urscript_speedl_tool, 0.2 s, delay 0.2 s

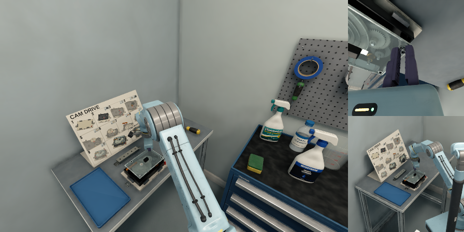R -137 609 646, 0 100 1, -17 -1 98, 10. Base. Camera 683, 0 53 85, 100 0 0

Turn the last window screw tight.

speedl(in_tool([-0.009, -0.003, 0.001, -0.02, 0.01, 2.12]), a=5)
rq_move(255)
set_base([0.000, 0.000, 0.00])
